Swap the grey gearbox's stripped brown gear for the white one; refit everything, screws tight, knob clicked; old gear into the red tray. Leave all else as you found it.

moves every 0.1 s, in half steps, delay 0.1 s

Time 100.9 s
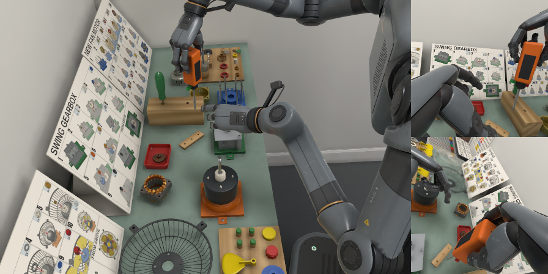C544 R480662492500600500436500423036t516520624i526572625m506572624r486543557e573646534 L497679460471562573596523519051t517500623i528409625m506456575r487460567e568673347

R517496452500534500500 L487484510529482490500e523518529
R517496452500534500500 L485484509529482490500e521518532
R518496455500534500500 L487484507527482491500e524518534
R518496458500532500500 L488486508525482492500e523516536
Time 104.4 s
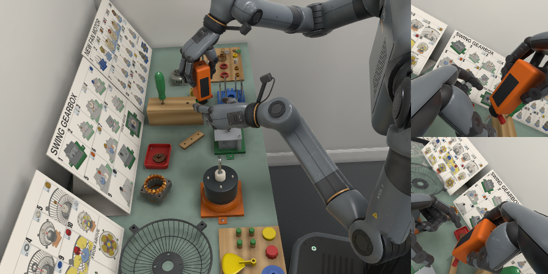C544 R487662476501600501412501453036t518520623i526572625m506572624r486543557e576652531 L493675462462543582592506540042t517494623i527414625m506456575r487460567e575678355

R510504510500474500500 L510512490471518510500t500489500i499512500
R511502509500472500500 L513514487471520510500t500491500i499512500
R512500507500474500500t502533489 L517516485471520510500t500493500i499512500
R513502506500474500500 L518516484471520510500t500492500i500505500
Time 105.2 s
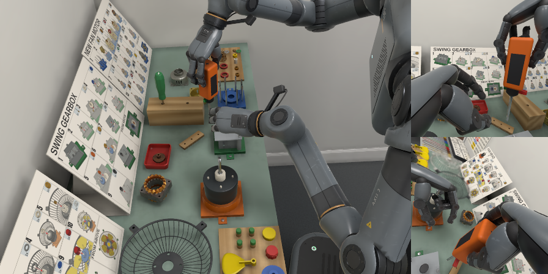C544 R492664480500600501438500422036t516520623i526572625m506572624r486543557e578650535 L500682456474572564595531504013t517476623i525437624m506456574r487460566e564668340

R512500507500474500500 L517516485473520509500t500496501r500500501e472472475
R512500507500474500500 L517516485473520509500t500499500i500501500e473474479
R512502507500472500500 L516516487471518510500t500495499i499505499m500500498r500500498e474474482
R512504507500472500500 L517516488471518510500t500498500i500499500m500500499r500500499
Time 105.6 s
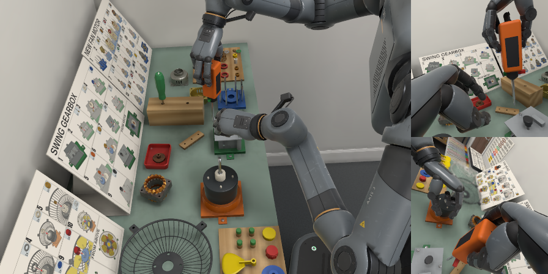C544 R494664481499600500456500410036t516520623i526572625m506572624r486543557e578649536 L503687452477583550591536482010t517473624i525437625m506456575r487460567e558662335

R511504509500474500500 L517516488471520510500i500498500
R509502507500478500500 L517518485471520510500m500500501r500500501
R508502503500482500500 L517516485473518509500
R504512501 L517516488473518509500
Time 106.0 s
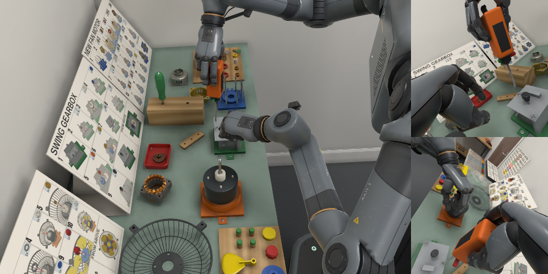C544 R496666483499600500473500404036t516520623i526572625m506572625r486543557e577648536 L507691449476591534584537461009t517471624i525436625m506456575r487460566e553657333

R503520500 L516516490474518507500
R502514501 L512512492479512507500e478484498
L509506495486508504500
hold
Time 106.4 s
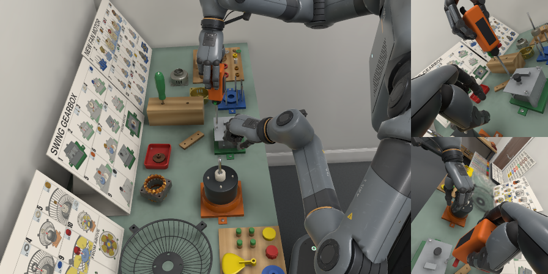C544 R497669483499600500476500403036t516520623i526572625m506572625r486543557e578649536 L510694447474594521577533446009t517471624i525436625m506456575r487460567e549654333

L501500498
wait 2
L500500500
Rt504533490m500482493
R502496501
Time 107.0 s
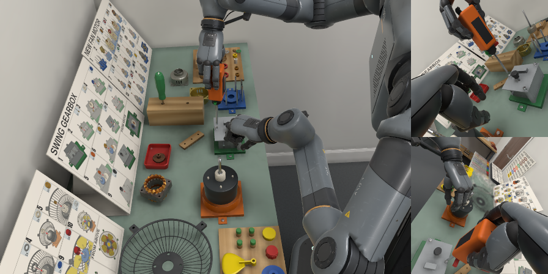C544 R497669483499600500476500403036t517520623i526572625m506572624r486543557e578649536 L510694446474595520577533445009t517471624i525436625m506456575r487460567e549654332

hold
R500496500
hold
hold
R500506500
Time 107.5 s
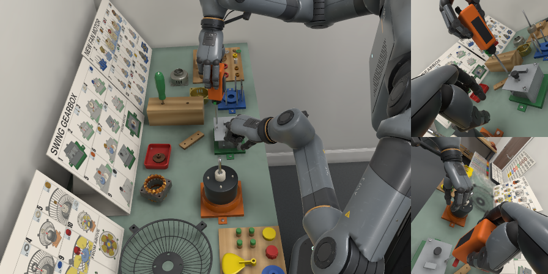C544 R496669484499600500476500403036t517520623i526572625m506572624r486543557e578649536 L510694446474595520577533445009t517471624i525436625m506456575r487460567e549654332

R499512502
R499514502
R500512500
hold
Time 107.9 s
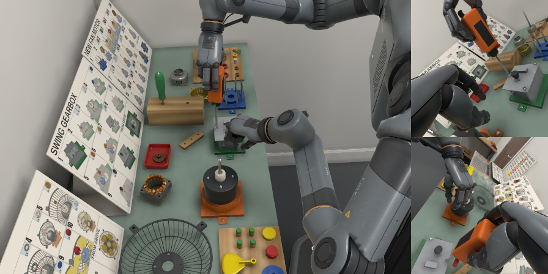C544 R496672484499600500476500403036t517520623i526572625m506572624r486543557e579650536 L510694446474595520577533445009t517471624i525436625m506456575r487460567e549654333

hold
R500510500
R500518500
R502520501
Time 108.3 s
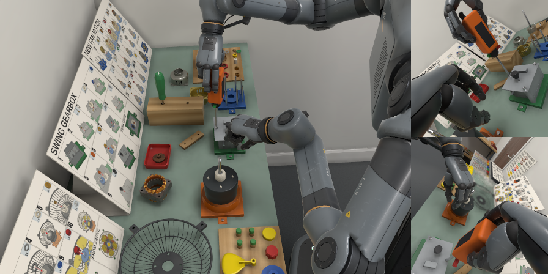C544 R496672484498600500476500403036t517520623i526572625m506572624r486543557e579650535 L510694446474594520577533445009t517471624i525436625m506456575r487460567e549653333

R502518501500498497500
hold
R498518503500500497500
hold
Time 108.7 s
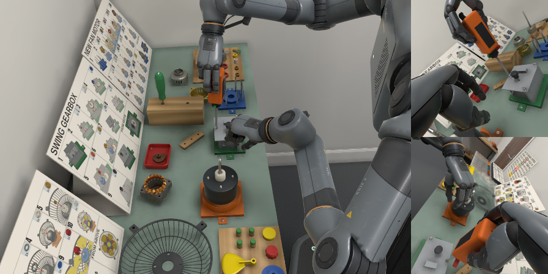C544 R496672483499600500476500403036t517520623i526572625m506572624r486543557e579650535 L510694446474594520577533445009t517471624i525436625m506456575r487460567e549654333

hold
hold
hold
hold
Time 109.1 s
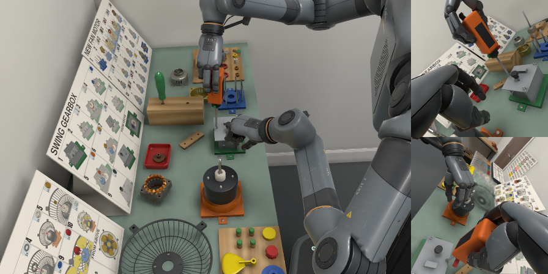C544 R496672483499600500476500403036t517520623i526572625m506572624r486543557e579650535 L511694446474594520577533445009t517471624i525436625m506456575r487460567e549654333

hold
hold
hold
hold
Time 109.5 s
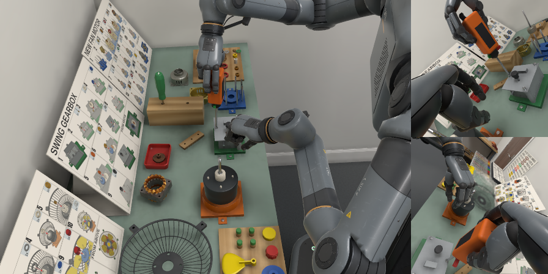C544 R496673483499600500476500403036t517520623i526572625m506572624r486543557e579650535 L511694446474594520577533445009t517471624i525436625m506456575r487460567e549654333

R500516503
R500518503
hold
hold
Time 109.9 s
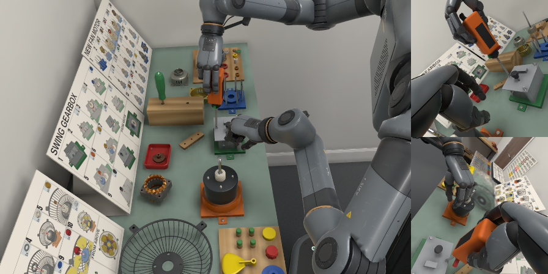C544 R496673484499600500476500403036t517520623i526572625m506572624r486543557e579650535 L511694446474594520577533445009t517471624i525436625m506456575r487460567e549654333

hold
hold
hold
hold
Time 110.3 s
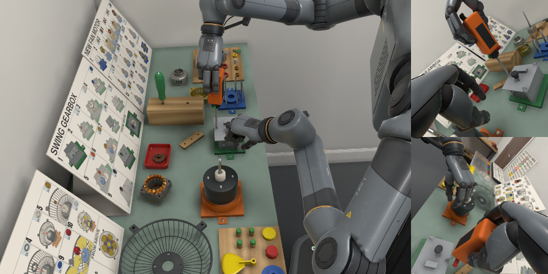C544 R496673484499600500476500403036t517520623i526572625m506572624r486543557e579650535 L510694446474594520577533445009t517471624i525436625m506456575r487460567e549654333

R502516501
hold
R500516503
hold
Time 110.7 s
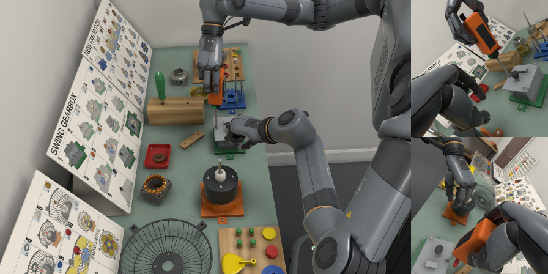C544 R496673483499600500476500403036t517520623i526572625m506572624r486543557e579650535 L511694446474594520577533445009t517471624i525436625m506456575r487460567e549654333

R500516503
hold
R499516502t503533489m500484494
hold
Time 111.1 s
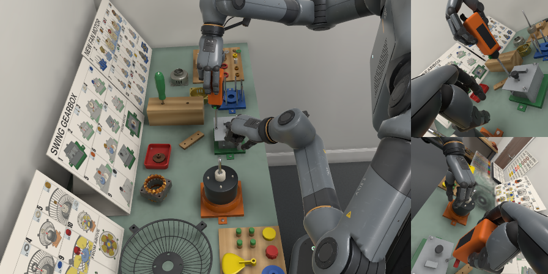C544 R496674483499600500477500403036t513520623i526571625m506573624r486543557e579650535 L510694446474594520577533445009t517471624i525436625m506456575r487460567e549654332

Rt508533490m500482494
hold
Rt512534490i499486496m500481494
hold
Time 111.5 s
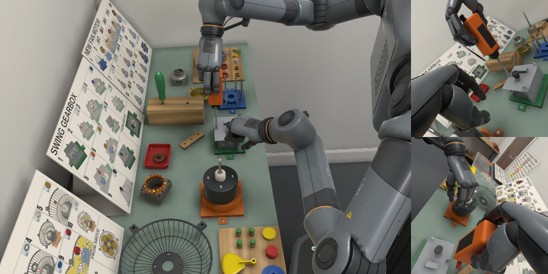C544 R496674483500600500478500402036t511520623i526570624m506574624r486543556e578650535 L510694446474594520577533445009t517471624i525436625m506456575r487460567e549654332

hold
Rt512534490
hold
hold
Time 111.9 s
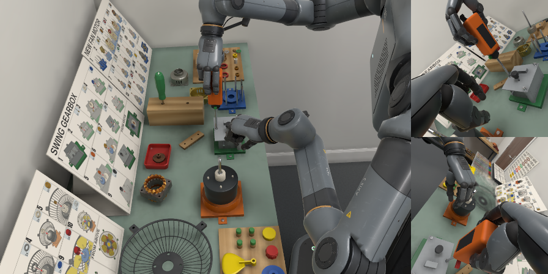C544 R496674483499600500478500403036t513520623i526571624m506573624r486543556e578650535 L510694446474594520577533445009t517471624i525436625m506456575r487460567e549654333

Rt512534489m500482494
hold
R500512503501500498500
R500506503501490498500
